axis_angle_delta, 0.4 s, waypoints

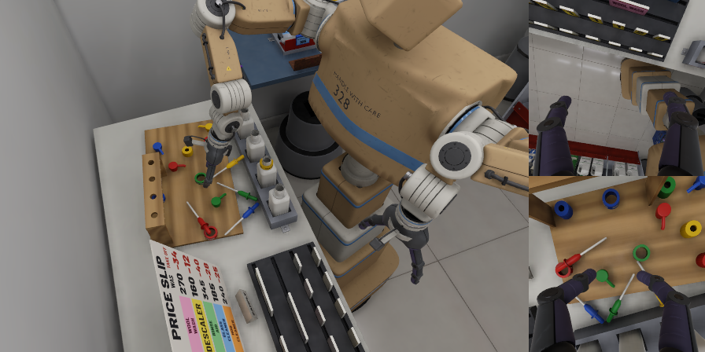R 446 -206 971, 28 -13 -95, -60 -80 -6, 57, tips 0 -37 146, 0 36 146. L 283 294 1136, 0 0 -100, 0 -100 0, 126, tips 0 75 146, 0 -74 147. Base. Camera 680 399 1876, -33 -46 -83, -81 59 0

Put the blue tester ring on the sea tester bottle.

right position: 11.7 -6.0 -6.5; rotation: -0.66 -0.72 0.23 25.2; gripper: 5.7; thumb: 0.0 0.0 0.0; index: 0.0 0.1 0.0
left position: 0.0 0.0 0.0; rotation: 0.40 0.90 0.16 0.1
base: 0.0 0.0 0.0
